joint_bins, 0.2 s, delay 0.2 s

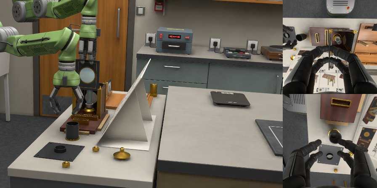R joints 23 -9 63 48 135 127 105, 485 -366 116, 0 0 -100, 99 13 0, 42, tips 19 -29 147, 18 29 147, -18 29 147, -18 -29 147. L joints -38 24 65 18 51 -135 -2, 509 -141 262, 0 -2 -100, 2 100 -2, 0, tips 18 5 145, 18 -7 146, -18 -7 146, -18 5 145. Torso joints 813. Base. Camera 863 -1706 543, -8 97 -25, 99 9 6

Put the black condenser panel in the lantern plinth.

128 128 128 128 128 128 128 85 128 128 128 128 128 128 128 128 128 128 128 128 128 126 125 131 125 132 125 0 128 128 128 128 128 128 128 128 128 128 128 128 128 128 128 128
